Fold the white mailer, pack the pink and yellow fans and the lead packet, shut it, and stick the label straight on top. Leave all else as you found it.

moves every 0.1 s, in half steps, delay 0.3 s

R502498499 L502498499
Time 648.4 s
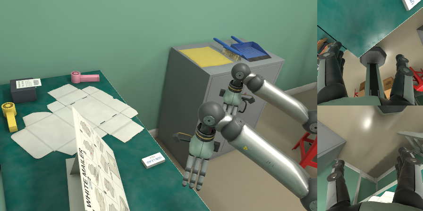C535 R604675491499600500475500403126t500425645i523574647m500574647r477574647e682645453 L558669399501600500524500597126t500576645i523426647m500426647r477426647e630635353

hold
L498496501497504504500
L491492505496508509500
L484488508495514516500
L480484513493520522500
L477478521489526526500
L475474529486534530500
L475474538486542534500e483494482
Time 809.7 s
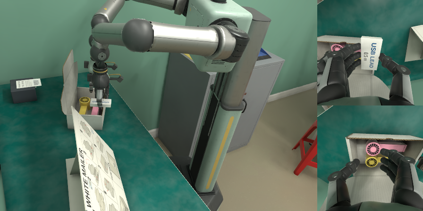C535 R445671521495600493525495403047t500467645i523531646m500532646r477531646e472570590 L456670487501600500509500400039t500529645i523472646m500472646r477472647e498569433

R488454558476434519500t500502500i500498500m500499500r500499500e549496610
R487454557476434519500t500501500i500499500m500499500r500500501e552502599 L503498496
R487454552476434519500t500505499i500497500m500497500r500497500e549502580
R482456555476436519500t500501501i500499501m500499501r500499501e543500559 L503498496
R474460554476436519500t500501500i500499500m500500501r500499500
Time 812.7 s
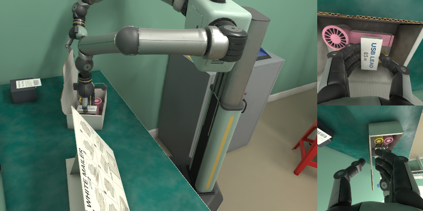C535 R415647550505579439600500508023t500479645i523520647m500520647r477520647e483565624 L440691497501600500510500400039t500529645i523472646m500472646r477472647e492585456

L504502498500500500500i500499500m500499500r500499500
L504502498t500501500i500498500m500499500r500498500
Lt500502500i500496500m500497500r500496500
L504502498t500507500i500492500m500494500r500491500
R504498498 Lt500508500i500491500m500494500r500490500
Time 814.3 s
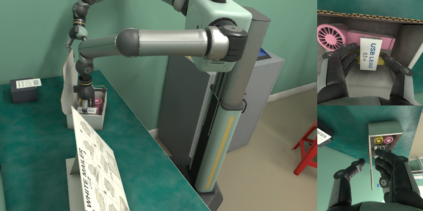C535 R416647550505579439600500508023t500479645i523520647m500520647r477520647e483565624 L439693497500600501510501400056t500538645i523461647m500464646r477462647e492586456

L508412480506518508500t500491500i500509500m500508500r500509500
L510426459512538514500t500489500i500512500m500511500r500512500
L511438440517556520500t500488500i500512500m500512500r500512500e542446387
L513446434519564524500t500493500i500512500m500504500r500512500e554458383
L513450434520566525500t500495500i500505500m500504500r500505500e560474391
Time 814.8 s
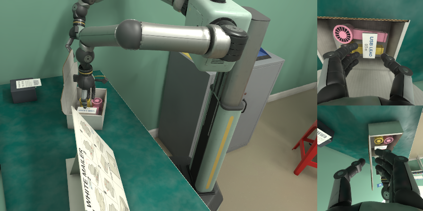C535 R416647550505579438600500508023t500479645i523520647m500520647r477520647e483565624 L440679496498600502505502400051t500536645i523463647m500467646r477463647e493575448

L510454438522564525500t500496500i500505500m500503500r500505500e565484400
L510454438521564523500t500496499i500501500r500501500
L511452435521566523500t500499500i500501500m500501500r500501500
L509452436520566525500t500498500i500501500m500501500r500501500
L506454434520566525500t500494498i500504499m500503499r500504499
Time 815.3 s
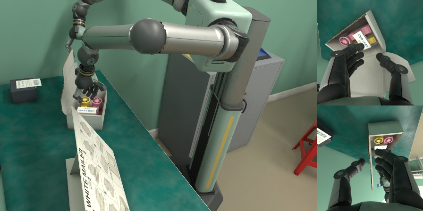C535 R416647550505579439600500508023t500479645i523520647m500520647r477520647e483565624 L442662479483595526446513417028t500524645i523478647m500478646r477478647e509564416

L499458437519564524500t500499500i500501500m500501500r500501500
L471464445518560522500t500501500
L441476461517550518500
L416494483510530510500t500502501
L412510501
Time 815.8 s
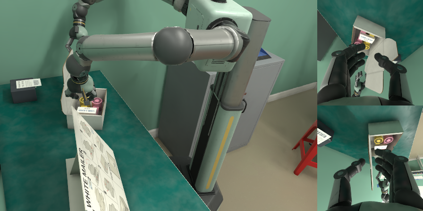C535 R416647550505579439600500508023t500479645i523520647m500520647r477520647e483565624 L443649462488584553406507467021t500519644i523481646m500481646r477481646e523562402

L443508508
L484500504
L504496498499498503500
hold
R503500496t500501500i500498500m500498500r500498500 L503502501t500498500i500502500m500501500r500502500
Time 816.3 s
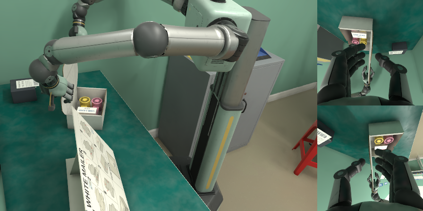C535 R415648550505579439600500508023t500479645i523520647m500520647r477520647e483565624 L424648458495579562400501491024t500522645i523480647m500480646r477480647e508566417

R501520486t500503499i500498499m500497499r500498499 L499520516t500498499i500501500r500501500
R501538472500498500500t500501500i500498500m500499500r500498500 L496538531t500494498i500503499m500503499r500503499
R502544465 L496544539t500499500i500501500m500499500r500501500
R503540467t500501500m500498500r500499500 L498540535t500497500i500502500m500501500r500502500
R506522481t500504500i500496500m500495500r500495500 L502524521t500501501i500500501m500500501r500500501
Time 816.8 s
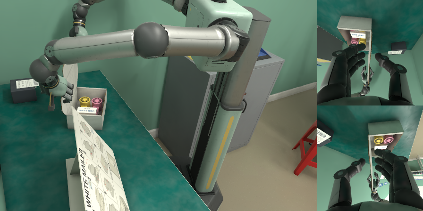C535 R416649548505579439600500508021t500480645i523519647m500519647r477519647e482566623 L424649459494579561400500490022t500521645i523481647m500481646r477481647e508567417

R505504493i500495500r500495500 Lt500497500i500504500m500504500r500504500
Rt500504500i500495500m500495500r500495500 Lt500496500i500505500m500504500r500505500
Rt500504500i500495500m500495500r500495500 Lt500496500i500505500m500505500r500505500
Rt500504500i500495500m500495500r500495500 Lt500496500i500505500m500504500r500505500
Rt500504500i500495500m500495500r500495500 Lt500496500i500505500m500504500r500505500
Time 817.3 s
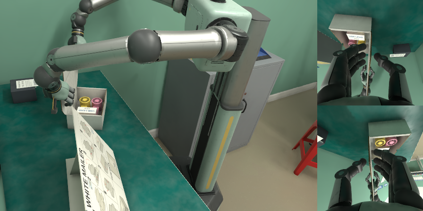C535 R416657542506579439600500509014t500483645i523516647m500515647r477515647e479571619 L423658466494579561400500490019t500518645i523483647m500482646r477483647e505572420

Rt500504500i500495500m500494500r500494500 Lt500496500i500505500m500505500r500505500
Rt500504500i500495500m500494500r500494500 Lt500496500i500505500r500505500
Rt500504501i500495500 Lt500496500i500505500m500504500r500505500
Rt500501499i500499499m500498499r500498499 Lt500501500i500505500m500505500r500505500
Rt500506497i500497498m500497498r500497498 Li500501500
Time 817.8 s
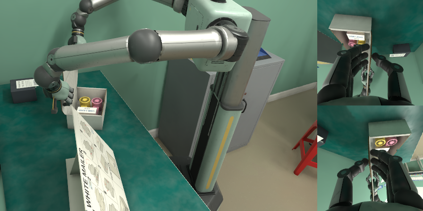C535 R416657542506579439600500509003t500488645i523509647m500508647r477508647e479571619 L423658466494579561400500490007t500513644i523490647m500488646r477490647e505572420

Rt500511494i500495497m500494497r500494497 Lt500499499i500502499m500500499r500501499
Rt500513494m500493497r500494497 Lt500492497i500503498m500501499r500502498
Ri500494498r500493497 Lt500487495i500505497m500503498r500504497
Rm500493497 Lt500486494i500506497m500505498r500506497
R504498500500504500500 L504498500500496500500t500488495i500507497
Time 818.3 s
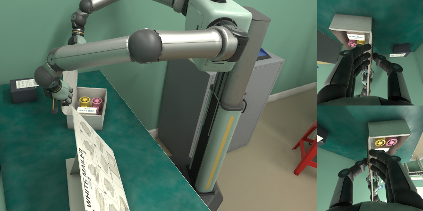C535 R416657542506579439600500509000t500489645i523506646m500506647r477506647e479571619 L423658466494579561400500490002t500513645i523494647m500494646r477495647e505572420

R518498500500524500500 L518498504500474500500r500507497e529496460
R532500497501548502500e533508562 L532500508500452500500e556502423
R542498494501558502500 L541498512501442502500
R541498492500558500500 L538500516501442502500
R535500486498560501500 L532500522500440500500
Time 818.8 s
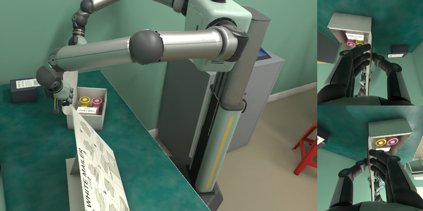C535 R416657542501579438600500502000t500490644i523506646m500506647r477506647e481571623 L424658466489579560402500482000t500510644i523494646m500494646r477494646e508571415

R533500480498560501500 L529500525500440500500
R531500477498560501500 L526500527502440499500
R531500472500560500500e481498474 L523500531502440499500e496506502
R530500471500558500500e468492452 L520502533500442500500e475502518
R524500469501560502500r500496498 L518502534500440500500e460496535
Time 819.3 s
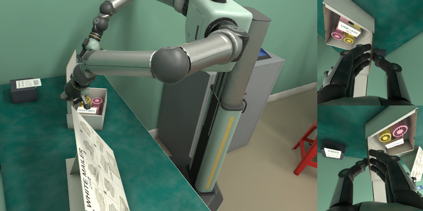C535 R425657540468579447586500449000t500489644i523505646m500505647r477505646e489574636 L432659469458579545426499433000t500510644i523495646m500494646r477494646e524575399

R519502467501560502500 L514504535500440500500
R515500465500558500500 L507504535500440500500r500505499
R512500462500558500500i500492496r500498499 L504504534499442498500
R508500464501554502500e456494362 L502504533499446498500
R507500476501534502500i500490495r500500501e475496407 L501504522500466500500
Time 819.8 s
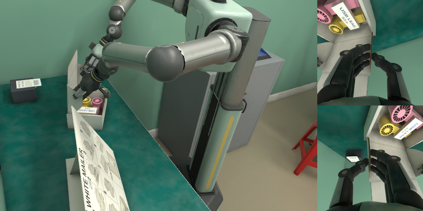C535 R431658534445579473544500410000t500489645i523507647m500505647r477503646e481573623 L436659476440578516474500403000t500510644i523493647m500494646r477496646e518575404

Rm500495498r500497499e491496457 Li500510496r500502499
L504502503499498498500
hold
R503498494
hold
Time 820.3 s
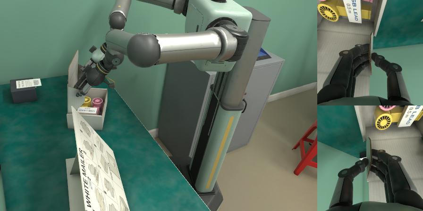C535 R432658529438578495508499400000t500489645i523509647m500505646r477502645e473572600 L436659482438578494511501401000t500510644i523492647m500494646r477497646e505575420

hold
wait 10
R503500496502494499500 L503504501499506498500
R502500508501472497500 L502504490499528498500
R500500521501450497500i500489495m500496498r500499499 L504504478499550498500e556500423
R499502528501438497500 L503504471499560498500i500511495r500501500
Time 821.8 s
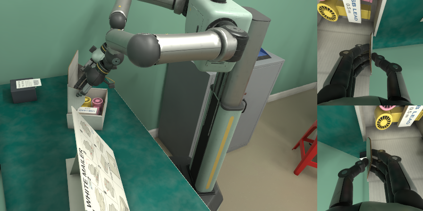C535 R432658529438578495508500400000t500489645i523509647m500505647r477501645e473572599 L436659482438578493511501401000t500510644i523492647m500494646r477496646e505576421

R495502530502436499500 L500502470500566500500
R493500529500436500500r500497498 L499502469500566500500
R493500526499440498500t500509496i500492497m500497499r500497499 L498502471500562500500t500491496i500508496m500504498
R495500516497460499500t500503499i500497499m500499500r500499500 L501500481500540500500t500497499i500503499m500501500r500501500
Rt500499500i500501500m500500499r500499500 Lt500501500i500499500m500499500r500500499
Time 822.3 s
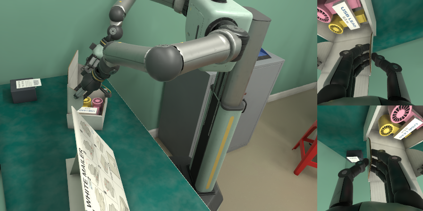C535 R431658535447579468552501415000t500489644i523508647m500505647r477502645e482574624 L436659476442578522465500406000t500510644i523493647m500494646r477496646e519576404

Ri500502500m500501500r500500499 Lr500500499
Rt500499500i500502500 Lt500501500i500499500m500499500r500499500
Rt500499500i500502500m500501500r500501499 L502500499t500501500i500499500m500499500r500499500
Rt500497500i500504500m500503500r500503500 Lt500503500i500497500m500497500r500496500
R503498501t500492500i500507500m500508500r500510501 Lt500508500i500492500m500493500r500491500
Rt500488500i500509500m500512500r500514502 Lt500510500i500490499m500490500r500488500
